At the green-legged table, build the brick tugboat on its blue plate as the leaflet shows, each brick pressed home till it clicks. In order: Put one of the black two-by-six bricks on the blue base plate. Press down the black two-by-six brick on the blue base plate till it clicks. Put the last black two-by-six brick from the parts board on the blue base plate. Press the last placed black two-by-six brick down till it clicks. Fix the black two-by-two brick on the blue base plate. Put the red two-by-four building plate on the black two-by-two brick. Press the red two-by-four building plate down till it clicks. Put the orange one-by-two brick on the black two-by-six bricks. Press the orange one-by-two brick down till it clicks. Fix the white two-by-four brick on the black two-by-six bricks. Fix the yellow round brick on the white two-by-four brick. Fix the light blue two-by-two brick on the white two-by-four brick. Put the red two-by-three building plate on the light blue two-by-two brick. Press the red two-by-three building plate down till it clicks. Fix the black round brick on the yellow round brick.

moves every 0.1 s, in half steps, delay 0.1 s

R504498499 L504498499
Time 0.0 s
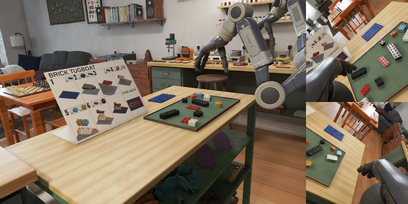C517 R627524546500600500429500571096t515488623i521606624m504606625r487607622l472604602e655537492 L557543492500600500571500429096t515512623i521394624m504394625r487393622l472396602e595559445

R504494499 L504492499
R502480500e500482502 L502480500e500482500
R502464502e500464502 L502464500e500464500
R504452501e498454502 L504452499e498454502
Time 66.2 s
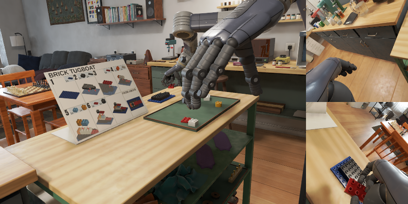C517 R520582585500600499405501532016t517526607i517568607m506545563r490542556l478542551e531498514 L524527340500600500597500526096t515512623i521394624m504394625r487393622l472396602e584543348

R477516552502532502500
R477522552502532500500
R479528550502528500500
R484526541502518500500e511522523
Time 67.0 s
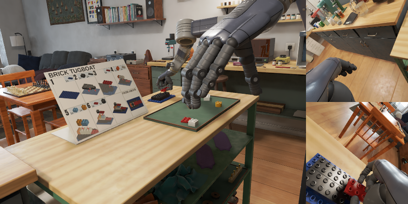C517 R511591603500600500419500559016t517526607i517568607m506545563r490542556l478542551e535506522 L524527340500600500597500526096t515512623i521394624m504394625r487393622l472396602e584543348

R504498497
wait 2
R502498500
R502498498500502500500
R503500495
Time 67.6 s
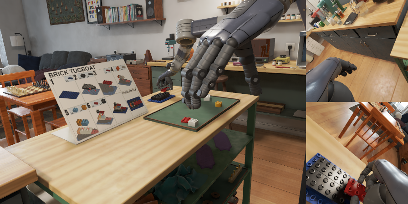C517 R512591603500600500419500559016t517526607i517568607m506545563r490542556l478542551e535506522 L524527340500600500597500526096t515512623i521394624m504394625r487393622l472396602e584543348

R505504495
R505504495
R504504497
R502508500
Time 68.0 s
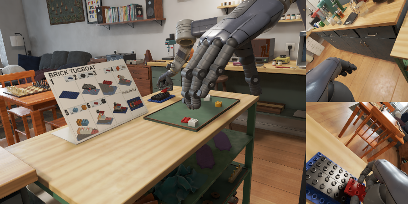C517 R512592602500600500419500559016t517526607i517568607m506545563r490542556l478542551e535506521 L524527340500600500597500526096t515512623i521394624m504394625r487393622l472396602e584543348

R502510500
R504510497
R502508498
R502504500t499506498i501494498l500500499
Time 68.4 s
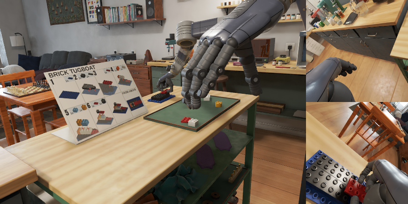C517 R512594602500600500419500559016t517526607i517568607m506545563r490542556l478542551e535508521 L524527340500600500597500526096t515512623i521394624m504394625r487393622l472396602e584543348

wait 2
R502502500t500505498i501495498
R502500500t500502500i500498500
Rt500499500i500501500
R502498500t500498500i500502500
R502490498t500496501i500504500
